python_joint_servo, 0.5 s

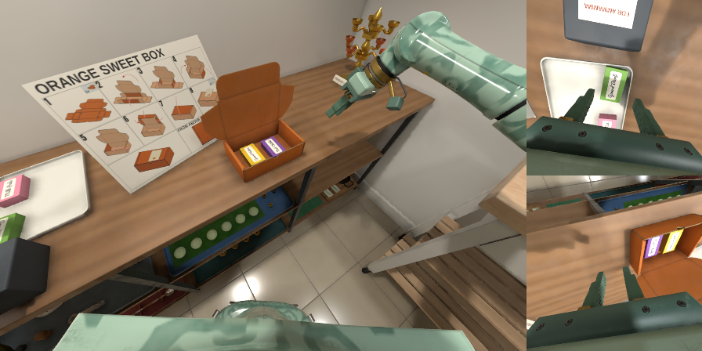R joints 98 39 -76 74 125 -89 22, 656 -193 137, 19 44 -88, -62 75 24, 31. L joints 140 111 -110 96 128 -133 64, 303 640 103, 1 0 -100, -49 87 -1, 69. Torso joints 222. Base. Head 2 54. Camera 191 3 445, 59 2 -81, 3 -100 0
right.servo_j([1.709, 0.683, -1.332, 1.283, 2.177, -1.554, 0.383])
right.gripper.move(0.031)
left.servo_j([2.442, 1.940, -1.917, 1.673, 2.238, -2.327, 1.122])
left.gripper.move(0.069)
torso.move(0.222)
base.move(0.000, 0.000, 0.000)
head.move(0.035, 0.942)

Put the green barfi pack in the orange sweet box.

right.servo_j([1.710, 0.683, -1.332, 1.283, 2.178, -1.555, 0.383])
left.servo_j([2.540, 1.999, -2.129, 1.666, 2.030, -2.129, 0.991])
head.move(0.033, 0.942)
